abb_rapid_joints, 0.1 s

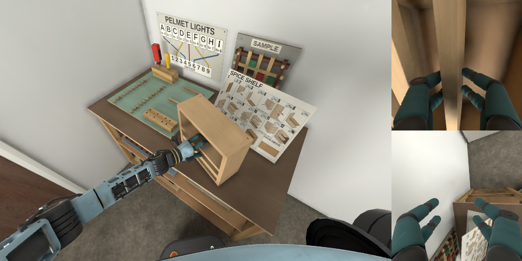R joints 117 112 -88 101 -113 101 33, 302 -669 401, 20 -35 -91, -57 72 -40, 62, tips 19 -39 131, 19 39 131, -19 39 131, -19 -39 131. L joints 35 19 -73 74 -16 14 -126, 492 -124 131, 39 -91 -17, 6 -15 99, 16, tips 19 16 129, 19 -17 131, -19 -17 131, -19 16 130. Torso joints 807. Base. Head -10 52. Camera 126 -15 701, 61 -11 -79, -17 -98 0
T_ROB_R: MoveAbsJ [117.3,112.3,-88.2,100.6,-113.4,101.0,33.1], vmax, fine, tool0;
T_ROB_R: g_MoveTo 62.3;
T_ROB_R: Set_thumb [18.6,-39.4,131.1];
T_ROB_R: Set_index [18.6,39.1,130.7];
T_ROB_R: Set_middle [-18.6,38.9,130.8];
T_ROB_R: Set_ring [-18.6,-39.1,130.8];
T_ROB_L: MoveAbsJ [34.5,18.8,-73.1,74.1,-16.1,14.0,-126.4], vmax, fine, tool0;
T_ROB_L: g_MoveTo 16.4;
T_ROB_L: Set_thumb [19.0,15.6,129.4];
T_ROB_L: Set_index [18.6,-17.0,131.4];
T_ROB_L: Set_middle [-18.6,-17.1,130.9];
T_ROB_L: Set_ring [-18.6,15.9,130.3];
Set_torso [807.3];
Set_base [0.0,0.0,0.0];
Set_head [-10.0,52.0];

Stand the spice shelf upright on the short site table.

T_ROB_R: MoveAbsJ [117.3,112.2,-88.1,100.6,-113.4,101.1,33.2], vmax, fine, tool0;
T_ROB_R: g_MoveTo 62.1;
T_ROB_R: Set_thumb [18.5,-39.3,131.2];
T_ROB_R: Set_index [18.6,38.8,130.7];
T_ROB_R: Set_middle [-18.6,39.2,130.7];
T_ROB_R: Set_ring [-18.6,-39.5,130.9];
T_ROB_L: MoveAbsJ [34.7,18.9,-73.5,74.1,-16.0,13.7,-126.0], vmax, fine, tool0;
T_ROB_L: g_MoveTo 28.8;
T_ROB_L: Set_thumb [19.0,23.1,130.4];
T_ROB_L: Set_index [18.6,-23.6,130.4];
T_ROB_L: Set_middle [-18.6,-22.6,130.9];
T_ROB_L: Set_ring [-18.6,22.8,130.3];
Set_base [0.1,0.1,0.0];
Set_head [-10.2,52.0];
